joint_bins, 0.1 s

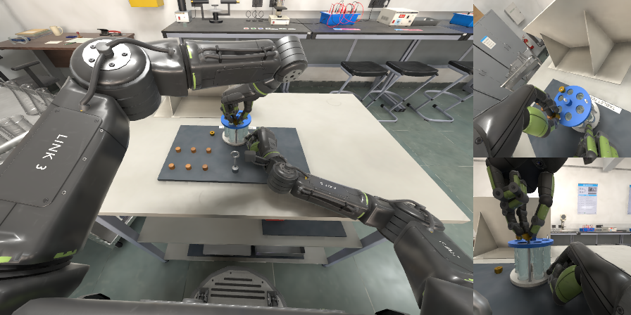R joints 49 34 -71 115 -19 -61 115, 547 -19 876, 62 54 -57, 78 -32 54, 0, tips 21 44 81, 17 51 125, 6 43 74, -10 41 66, -22 39 60. L joints 110 -3 -102 67 80 -114 126, 528 23 973, 3 8 -100, -43 -90 -9, 7, tips 13 -36 124, 24 -58 125, 6 -59 125, -10 -43 56, -22 -42 51. Torso joints 306. Base. Head 2 48. Camera 93 5 1274, 67 3 -74, 4 -100 0

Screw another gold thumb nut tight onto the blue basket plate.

128 128 128 128 128 128 128 1 128 128 128 128 128 128 128 128 128 128 128 128 128 128 128 128 128 128 127 128 128 127 0 128 131 129 128 128 128 128 128 128 128 128 128 128 128 128 128 128 128 128 128 128
